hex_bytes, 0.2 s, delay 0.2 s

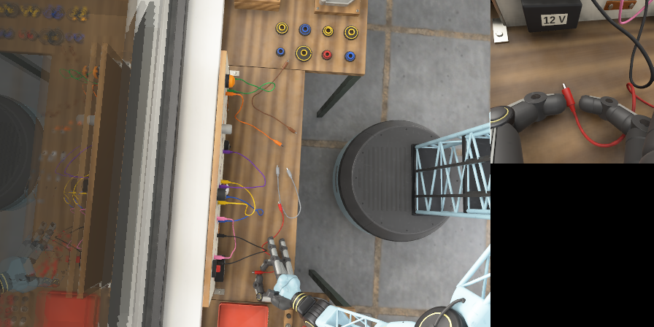R 60 1458 -251, -63 68 38, 40 -13 91, 15, tips 0 -20 157, 30 123 159, 0 19 160, -30 125 157. Base. Camera 1467, 1 100 9, 100 -1 0

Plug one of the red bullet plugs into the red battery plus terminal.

8007FD8068348097D5EB18008357FD8008008008007C37F78007FD802800800800
